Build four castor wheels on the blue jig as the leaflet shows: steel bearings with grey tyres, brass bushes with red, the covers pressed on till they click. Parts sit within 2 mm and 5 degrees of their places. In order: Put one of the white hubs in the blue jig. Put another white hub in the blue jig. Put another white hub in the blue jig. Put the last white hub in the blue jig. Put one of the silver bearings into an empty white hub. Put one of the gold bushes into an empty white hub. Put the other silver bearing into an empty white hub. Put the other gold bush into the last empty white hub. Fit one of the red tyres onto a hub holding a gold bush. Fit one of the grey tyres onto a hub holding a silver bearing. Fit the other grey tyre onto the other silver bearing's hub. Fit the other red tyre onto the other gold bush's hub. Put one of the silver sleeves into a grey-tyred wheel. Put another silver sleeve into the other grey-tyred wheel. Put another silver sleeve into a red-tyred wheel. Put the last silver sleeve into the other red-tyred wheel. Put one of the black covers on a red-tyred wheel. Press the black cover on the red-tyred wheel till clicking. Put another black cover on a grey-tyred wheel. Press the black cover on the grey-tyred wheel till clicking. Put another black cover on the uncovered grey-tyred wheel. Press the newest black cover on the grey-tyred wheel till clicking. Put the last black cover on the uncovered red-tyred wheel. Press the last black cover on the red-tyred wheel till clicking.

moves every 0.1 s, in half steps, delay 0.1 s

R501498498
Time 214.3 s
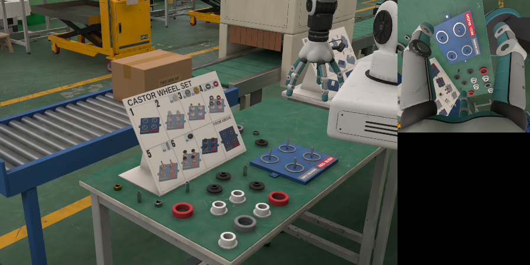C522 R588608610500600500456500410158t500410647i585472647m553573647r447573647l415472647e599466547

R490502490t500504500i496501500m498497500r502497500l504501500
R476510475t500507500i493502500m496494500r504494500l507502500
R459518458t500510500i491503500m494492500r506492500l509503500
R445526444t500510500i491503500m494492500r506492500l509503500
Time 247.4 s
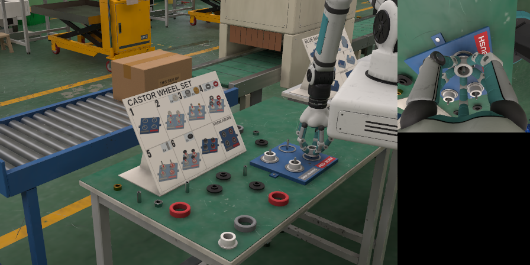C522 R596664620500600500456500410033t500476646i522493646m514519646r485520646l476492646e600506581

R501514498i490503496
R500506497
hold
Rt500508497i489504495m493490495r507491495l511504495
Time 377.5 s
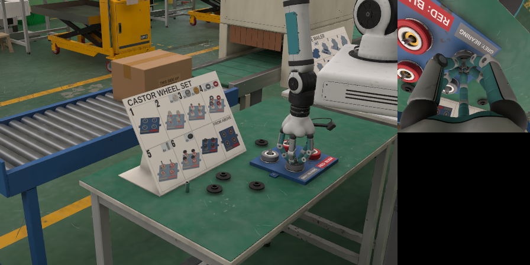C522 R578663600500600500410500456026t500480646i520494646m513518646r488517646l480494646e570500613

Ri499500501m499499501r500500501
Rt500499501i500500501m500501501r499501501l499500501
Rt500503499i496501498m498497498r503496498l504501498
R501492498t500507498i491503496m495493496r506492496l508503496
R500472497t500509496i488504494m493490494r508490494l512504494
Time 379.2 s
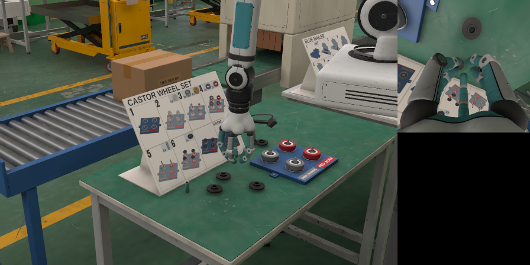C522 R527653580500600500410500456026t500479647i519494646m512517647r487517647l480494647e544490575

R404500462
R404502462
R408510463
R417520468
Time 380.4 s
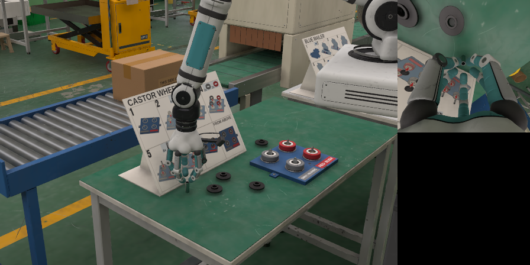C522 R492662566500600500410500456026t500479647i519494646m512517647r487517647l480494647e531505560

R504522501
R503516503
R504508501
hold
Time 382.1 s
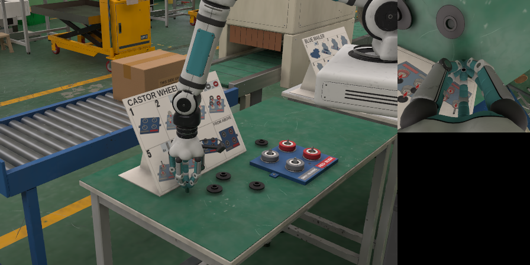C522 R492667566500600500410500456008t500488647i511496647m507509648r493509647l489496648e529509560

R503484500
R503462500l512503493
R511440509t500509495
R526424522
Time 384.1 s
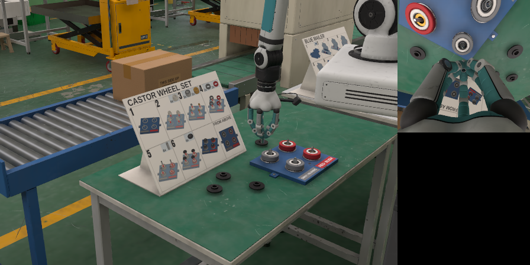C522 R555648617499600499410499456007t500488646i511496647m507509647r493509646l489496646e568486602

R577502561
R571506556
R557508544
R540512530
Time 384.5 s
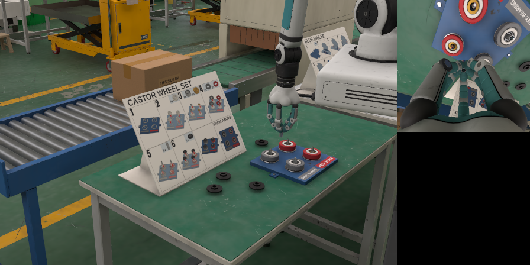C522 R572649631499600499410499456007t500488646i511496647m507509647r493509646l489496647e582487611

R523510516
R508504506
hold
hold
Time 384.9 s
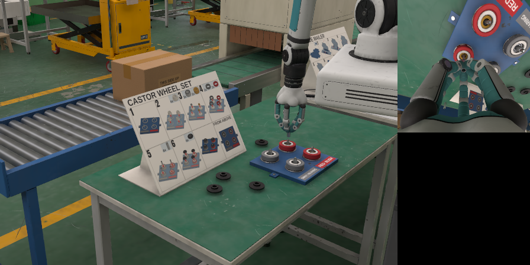C522 R578651636500600499410499456007t500488646i511496647m507509647r493509646l489496647e586489614

hold
hold
hold
R501498496
hold
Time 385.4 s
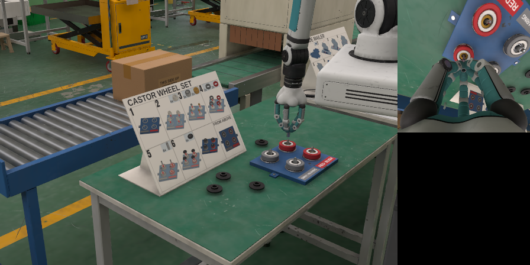C522 R578651636500600499410500456007t500488646i511496647m507509647r493509646l489496647e586489614

R501498498
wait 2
R501500498
R501504498i488504492m492489492r507491494l512503493
R503506500
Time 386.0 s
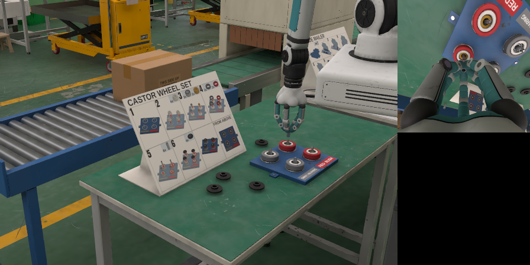C522 R578651635500600499410500456007t500488646i511496647m507509647r493509646l489496647e586490614

R504508498
R503510497
R501510498
R501508498
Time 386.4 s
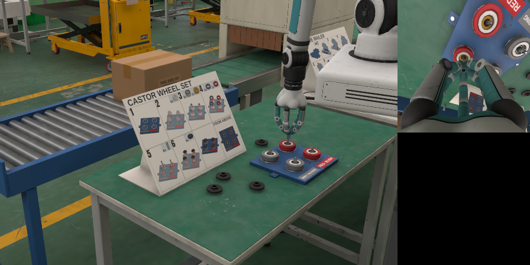C522 R578654635500600499410500456007t500489646i510497646m507509647r493509647l489497647e586491616

R501508498
R501510498
R501510498
R501508498
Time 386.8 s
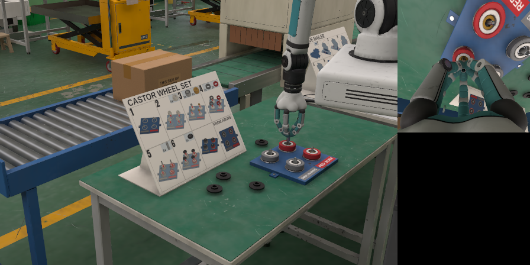C522 R578656635500600499410500456007t500489646i510497646m507509647r493509647l489497647e585494617

R501508498
R501510498
R501510498
R501508498
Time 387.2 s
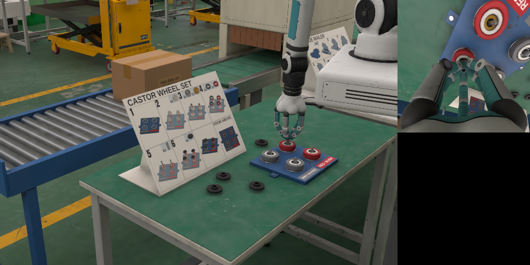C522 R578659636500600499410500456007t500489646i510497646m507509647r493509647l489497647e585496618

R501508498
R501510498
R501510498
R501510498
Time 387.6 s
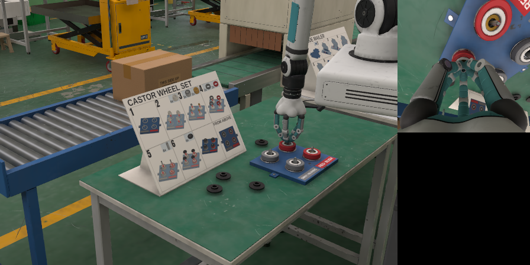C522 R578661635500600499410500456007t500489646i510497646m507509647r493509647l489497647e584498619

R501508498
R501508498
Ri489503493r508491493l513502492
R501498498
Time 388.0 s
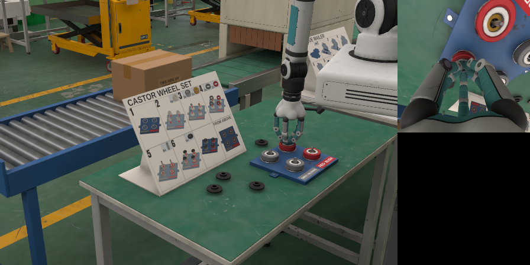C522 R578663636500600499410500456006t500489646i510497646m507509647r493509647l489497647e584500620

hold
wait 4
Rt500507496i491502495m493492494r507493495l511502494
Rt500503499i496501498m497497498r503497498l504501498
Rt500499500i501500500m500501500r499500500l499500500
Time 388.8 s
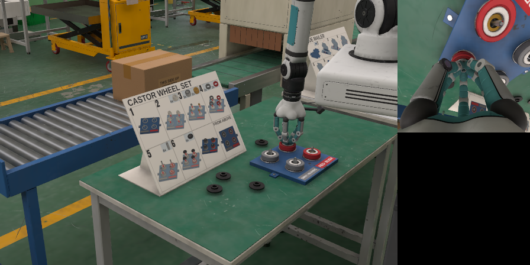C522 R578663636500600499410500456007t500489646i511496646m507509647r493509647l489496646e584500620

Rr499500500
Rt500499500m501501500r499501500
Rt500499500i501500500l499499500
Rt500497500i502499500m502502500r498503500l498499500
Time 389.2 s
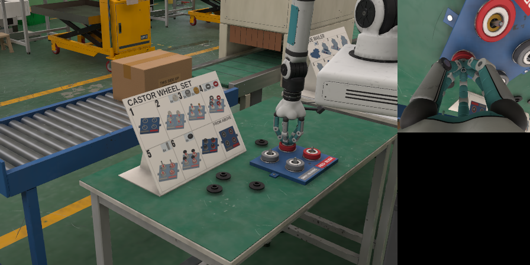C522 R578663636500600500410500456010t500487647i512496646m508510647r492510647l487496647e584500620

Rt500492500i507498500m505507500r496506500l493497500
Rt500490500i507498500m507509500r494509500l491497500
Rt500490500m507510500r495509500l490497500
Rt500496500r496507500l492497500
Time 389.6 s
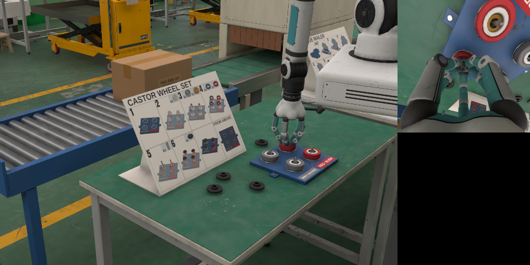C522 R578663636500600499410500456024t500479646i518494646m512516646r488516646l482494646e584500620

Rm502503500r499502500l496499500
Rt500501500i498500499m498498499r501498499l502501499
Rt500505498i493502497m494493497r505493497l509503497
Rt500508497i489503494m492489495r507489495l513504495
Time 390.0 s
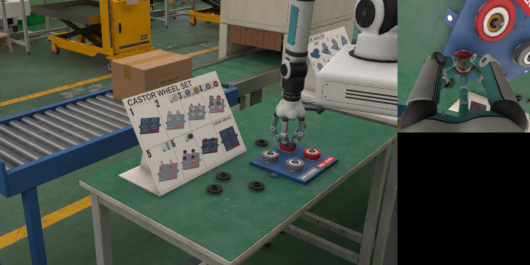C522 R578663636500600500410500456030t500477646i519494646m514519646r487519646l478493646e584500620

Rt500507497i490503495r506491495
Ri494502497m496494497r504494497l507502497
Rt500502500i496502499
R501496498t500494504i511497505m505507505r495508506l491497505
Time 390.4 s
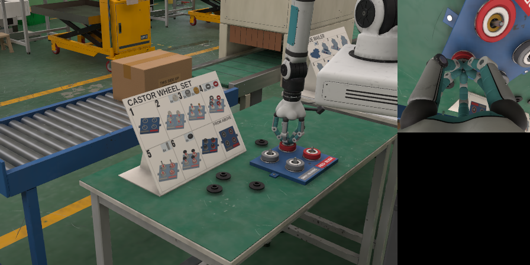C522 R578663635500600499410500456011t500485643i511496642m507510642r492510642l488496642e584500620

R501476498i512496506m506509506r493510507l489497506
R497456503i512496505
R477452531i504499501m502503501r498502501l497499501
R453462557i499500499r501499499l501500500
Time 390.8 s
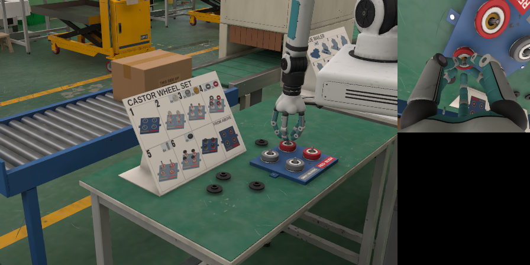C522 R577657637500600500410500456028t500479647i522493648m513518647r486519648l478493647e585495618

R439478574
R432492579
R429498576
R428498575
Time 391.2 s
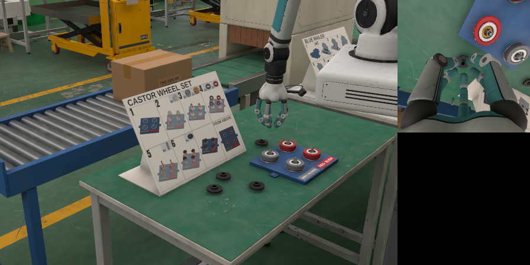C522 R563653654500600499410500456027t500479647i521493647m513517647r487518647l480493647e581496616

R424498570
R420498566
R413498558
R410498550
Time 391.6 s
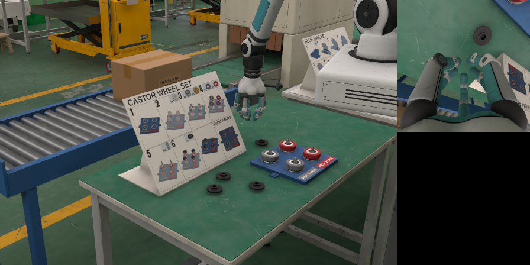C522 R545653670500600499410500456027t500479647i521493647m513517647r487518647l480493647e574505618

R406498539
R401498529
R398502517
R398506507
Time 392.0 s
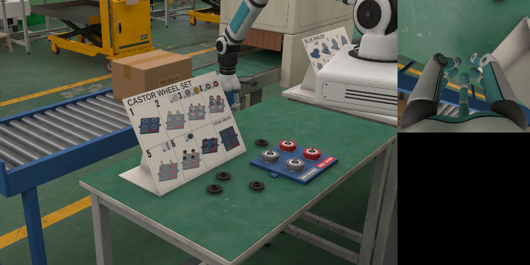C522 R523653678500600499410500456027t500479647i521493647m513517647r487518647l480493647e565517618

R407516496
R420526491
R448530491
R475530495
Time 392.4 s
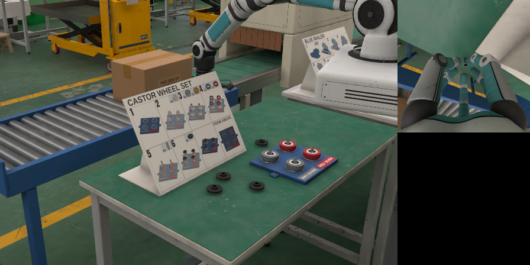C522 R504658678501600499410500456027t500479647i520493647m513517647r487518647l480493647e556532615

R493518496
hold
R501498498
hold
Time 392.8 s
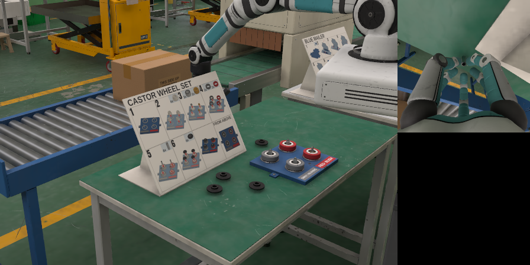C522 R502661677500600499410500456027t500479647i520493647m513517647r487518647l480493647e555538614

hold
R501510498
R501522498
R500524497
R500516497
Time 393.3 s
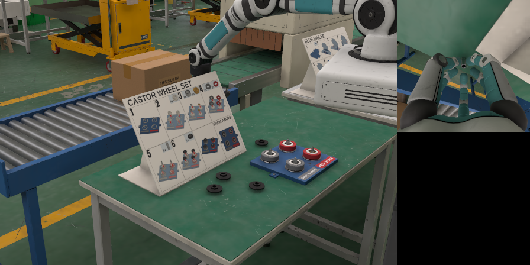C522 R502664677500600499410500456027t500479647i520493647m513517647r487518647l480493647e555541614

R501508498
hold
hold
Rt500502500i498501500m499499500r501498500l503501500
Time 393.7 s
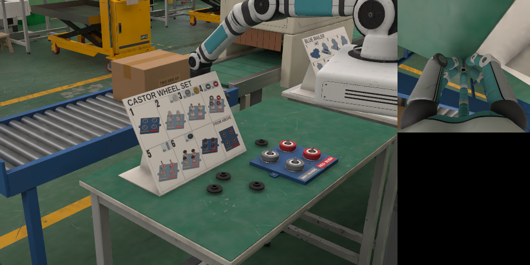C522 R502667677500600499410500456027t500479647i520493647m513517647r487518647l480493647e555544614

Rt500506500i495502500m497496500r503495500l506502500
Rr503495500
Rt500506500i495502500m497496500r504495499l506502499
Rt500506500i494502500m497496500r504495499l506502499
Rt500506500i494502500m497496500r504495500l506502500
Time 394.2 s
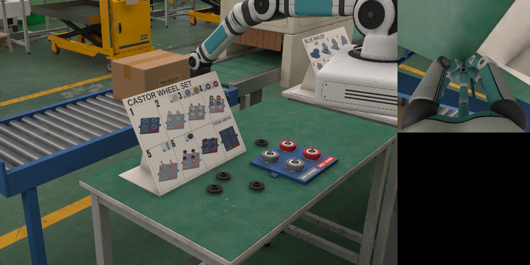C522 R501667677500600499410500456016t500485647i516495647m510514647r490513647l485495647e555544614

Rt500506500i494502500m497495500r503496500l505502500
Rt500501499i498501499m498497499r500499499l506502499
Rt500504497i495502497m497496497r503496497l505502497
Rt500508495i490503494m494492494r506492494l509503494
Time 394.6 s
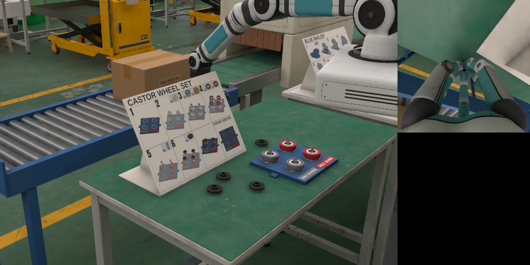C522 R501667677500600500410500456010t500489648i512496648m508511648r493510648l489497648e555544614

Rt500511494i486504491m492489492r509489492l513504491
Ri486504491r508489492
R501494498m492489492
R501474498
